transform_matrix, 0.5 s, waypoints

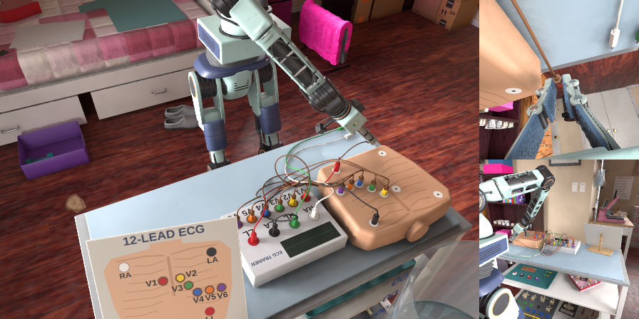R 518 214 92, 10 68 -72, -99 7 -7, 13. Base. Camera 1157 -542 860, -65 31 -69, 43 90 0
matrix: -0.005 -0.995 0.101 0.518 -0.726 0.073 0.684 0.214 -0.687 -0.069 -0.723 0.092; gripper: 0.013
base: 0.000 0.000 0.000

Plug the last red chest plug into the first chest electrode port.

matrix: 0.288 -0.956 0.047 0.566 -0.933 -0.270 0.240 0.195 -0.217 -0.113 -0.970 0.173; gripper: 0.000
